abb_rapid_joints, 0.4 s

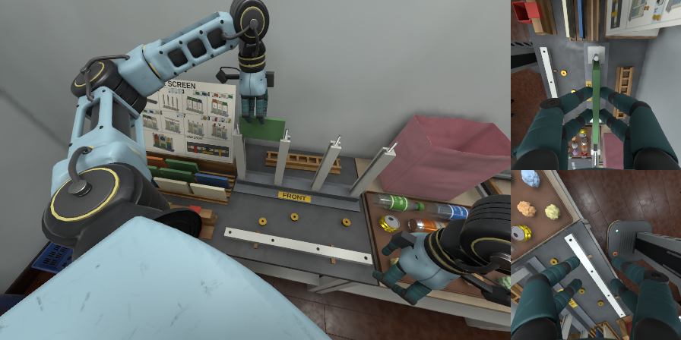R joints 92 48 -92 130 -89 89 82, 346 -125 238, 0 0 -100, -100 0 0, 42, tips 18 -29 131, 19 29 131, -19 29 131, -19 -29 131. L joints 92 72 -73 107 -82 104 66, 441 329 347, 3 -7 -100, 87 50 0, 5, tips 18 11 130, 19 -10 130, -19 -10 130, -19 11 130. Torso joints 750. Base. Head 41 52. Camera 110 50 663, 46 40 -79, 65 -76 0
T_ROB_R: MoveAbsJ [91.9,48.3,-91.8,130.5,-89.5,89.1,81.9], vmax, fine, tool0;
T_ROB_R: g_MoveTo 42.4;
T_ROB_R: Set_thumb [18.5,-29.2,131.0];
T_ROB_R: Set_index [18.6,29.4,130.8];
T_ROB_R: Set_middle [-18.6,29.4,131.2];
T_ROB_R: Set_ring [-18.6,-29.0,131.0];
T_ROB_L: MoveAbsJ [92.3,71.8,-73.2,106.5,-81.8,104.2,66.0], vmax, fine, tool0;
T_ROB_L: g_MoveTo 5.2;
T_ROB_L: Set_thumb [18.4,11.0,130.2];
T_ROB_L: Set_index [18.6,-10.4,130.2];
T_ROB_L: Set_middle [-18.6,-10.2,130.3];
T_ROB_L: Set_ring [-18.6,11.0,130.3];
Set_torso [750.5];
Set_base [0.0,0.0,0.0];
Set_head [40.5,52.3];

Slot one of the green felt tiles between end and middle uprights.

T_ROB_R: Set_thumb [18.5,-29.3,131.0];
T_ROB_R: Set_index [18.6,29.4,130.5];
T_ROB_R: Set_middle [-18.6,29.2,130.9];
T_ROB_R: Set_ring [-18.6,-30.0,130.7];
T_ROB_L: MoveAbsJ [90.3,73.8,-74.0,109.4,-83.8,100.5,66.2], vmax, fine, tool0;
T_ROB_L: g_MoveTo 0.0;
T_ROB_L: Set_thumb [18.3,5.4,128.0];
T_ROB_L: Set_index [18.6,-0.5,126.1];
T_ROB_L: Set_middle [-18.6,0.1,126.1];
T_ROB_L: Set_ring [-18.6,0.6,126.1];
Set_base [0.0,0.1,0.0];
